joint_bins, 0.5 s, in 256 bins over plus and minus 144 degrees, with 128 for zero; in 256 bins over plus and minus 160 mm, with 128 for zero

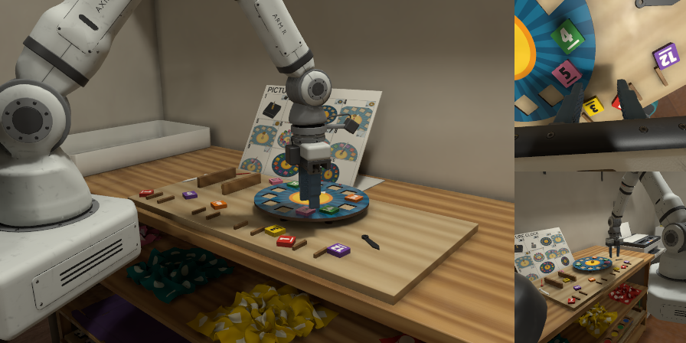R joints 44 34 114 0 31 6, 406 -339 893, 1 -1 -100, -77 -63 0, 42. Torso joints 533. Base. Camera -442 -612 1201, 88 40 -27, 41 -91 -3

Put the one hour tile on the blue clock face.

131 128 137 128 119 150 97 128 128 128 128
